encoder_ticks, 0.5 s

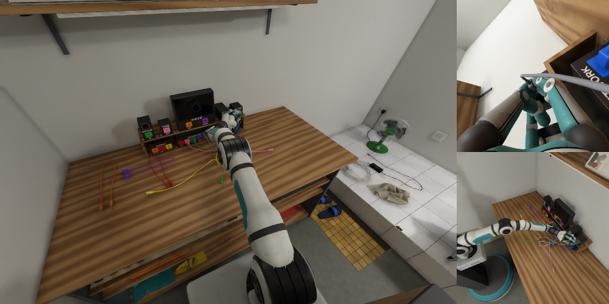R joints 7 71 51 -112 60 38, 888 -306 149, 49 -87 1, 87 49 1, 21, tips 0 28 100, 12 -4 149, 11 9 146, -10 9 146, -9 -5 149. Torso joints 583. Base. Camera 17 152 735, 67 -30 -68, -41 -91 0
2128,2856,2627,778,2734,2484,21,0,28,100,12,-4,149,11,9,146,-10,9,146,-9,-5,149,583,0,0,2048

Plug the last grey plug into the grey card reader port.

2130,2848,2642,759,2714,2502,22,0,28,99,-7,4,138,8,12,147,-8,12,147,5,1,140,583,0,0,2048
